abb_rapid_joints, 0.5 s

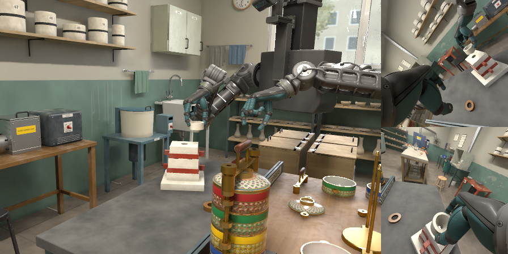R joints 42 18 -41 117 18 -101 62, 534 -43 239, 10 23 -97, 98 -16 6, 33, tips 15 13 124, 15 76 125, 7 45 63, -10 43 56. L joints 64 76 -62 135 54 -51 26, 492 201 269, 36 0 -93, -74 61 -28, 24, tips 15 -20 125, 15 -73 125, 6 -44 74, -10 -40 66. Torso joints 370. Base. Camera 1221 845 424, -59 -79 -18, -80 59 3
T_ROB_R: MoveAbsJ [42.5,18.1,-41.0,117.4,17.6,-101.4,62.4], vmax, fine, tool0;
T_ROB_R: g_MoveTo 32.5;
T_ROB_R: Set_thumb [15.3,12.8,124.2];
T_ROB_R: Set_index [15.4,75.6,125.2];
T_ROB_R: Set_middle [6.6,45.1,62.6];
T_ROB_R: Set_ring [-9.9,42.7,55.8];
T_ROB_L: MoveAbsJ [63.5,75.8,-61.9,135.3,54.2,-50.5,26.1], vmax, fine, tool0;
T_ROB_L: g_MoveTo 23.7;
T_ROB_L: Set_thumb [14.7,-19.8,124.6];
T_ROB_L: Set_index [14.9,-73.3,125.1];
T_ROB_L: Set_middle [6.2,-43.6,73.7];
T_ROB_L: Set_ring [-10.1,-40.0,66.2];
Set_torso [369.8];
Set_base [0.0,0.0,0.0];

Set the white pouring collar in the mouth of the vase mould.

T_ROB_R: MoveAbsJ [40.9,20.7,-40.7,111.8,16.4,-94.3,61.9], vmax, fine, tool0;
T_ROB_R: g_MoveTo 17.4;
T_ROB_R: Set_thumb [16.2,31.4,121.4];
T_ROB_R: Set_index [17.2,58.1,121.4];
T_ROB_R: Set_middle [6.6,44.7,62.9];
T_ROB_R: Set_ring [-9.9,42.8,55.7];
T_ROB_L: MoveAbsJ [63.5,75.8,-61.9,135.2,54.2,-50.5,26.0], vmax, fine, tool0;
T_ROB_L: g_MoveTo 23.4;
T_ROB_L: Set_thumb [14.9,-19.9,124.6];
T_ROB_L: Set_index [14.9,-73.0,125.0];
T_ROB_L: Set_middle [6.1,-43.8,74.0];
T_ROB_L: Set_ring [-10.1,-39.9,65.4];
Set_base [-0.1,-0.1,0.0];
